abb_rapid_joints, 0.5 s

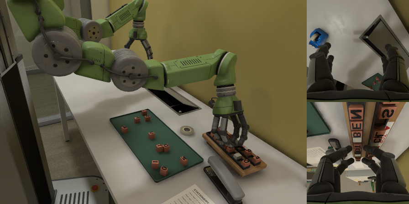R joints -7 16 41 39 11 -115 31, 618 -245 77, 9 -45 -89, 98 20 0, 25, tips 18 -20 146, 18 21 146, -18 18 146, -18 -18 146. L joints 34 -21 83 53 115 153 -129, 409 422 161, 0 0 -100, 86 -50 0, 126, tips 18 74 147, 18 -74 147, -18 -74 147, -18 74 147. Torso joints 687. Base. Camera 233 -717 504, 21 85 -48, 98 -21 6
T_ROB_R: MoveAbsJ [-7.2,16.4,41.3,38.9,10.5,-114.8,31.0], vmax, fine, tool0;
T_ROB_R: g_MoveTo 25.3;
T_ROB_R: Set_thumb [18.2,-20.4,146.1];
T_ROB_R: Set_index [18.4,20.8,146.4];
T_ROB_R: Set_middle [-18.4,17.6,146.1];
T_ROB_R: Set_ring [-18.4,-17.7,145.9];
T_ROB_L: MoveAbsJ [34.4,-21.3,83.0,53.2,115.3,153.5,-129.2], vmax, fine, tool0;
T_ROB_L: g_MoveTo 126.1;
T_ROB_L: Set_thumb [18.4,74.0,146.6];
T_ROB_L: Set_index [18.4,-74.1,146.5];
T_ROB_L: Set_middle [-18.4,-74.1,146.5];
T_ROB_L: Set_ring [-18.4,74.1,146.5];
Set_torso [686.8];
Set_base [0.0,0.0,0.0];

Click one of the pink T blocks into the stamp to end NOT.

T_ROB_R: MoveAbsJ [-7.2,16.2,42.5,39.0,11.4,-116.5,31.3], vmax, fine, tool0;
T_ROB_R: g_MoveTo 9.1;
T_ROB_R: Set_thumb [18.2,-13.7,146.1];
T_ROB_R: Set_index [18.4,11.4,146.5];
T_ROB_R: Set_middle [-18.4,10.0,146.4];
T_ROB_R: Set_ring [-18.4,-11.3,146.3];
